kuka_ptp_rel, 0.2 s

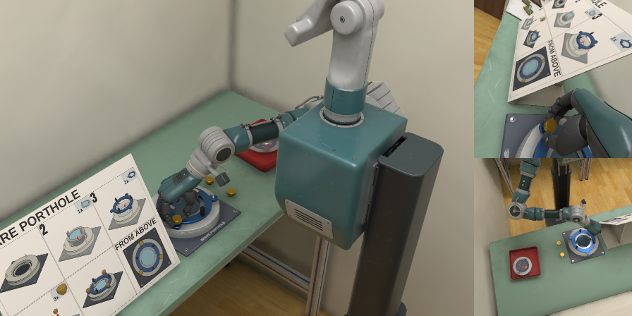R joints 46 37 -72 113 47 -55 13, 439 44 64, 1 3 -100, 51 86 3, 18, tips 13 28 124, 24 61 126, 6 61 126, -10 43 56, -22 42 51. Torso joints 792. Base. Camera -365 871 1112, 48 -64 -60, -78 -62 3

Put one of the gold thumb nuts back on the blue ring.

PTP_REL {A1 -6.48, A2 -3.46, A3 3.81, A4 3.61, A5 -17.11, A6 -11.17, A7 22.14}
GRIP(3.5)
